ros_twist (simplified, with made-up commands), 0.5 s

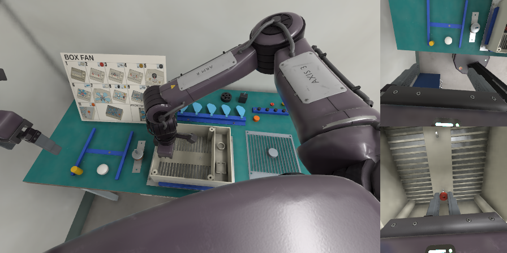R 387 -29 60, 0 0 -100, -91 41 0, 17. L 400 286 298, 0 0 -100, -42 -91 0, 110. Base. Camera 122 -21 653, 50 -17 -85, -32 -95 0

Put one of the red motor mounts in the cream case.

right_twist: {linear: {x: 0.001, y: -0.002, z: -0.007}, angular: {x: 0.00, y: 0.00, z: 0.00}}
right_gripper: {position: 0.007}
left_twist: {linear: {x: 0.000, y: 0.001, z: 0.000}, angular: {x: 0.00, y: 0.00, z: 0.00}}
left_gripper: {position: 0.110}
cmd_vel: {linear: {x: 0.000, y: 0.000}, angular: {z: 0.000}}
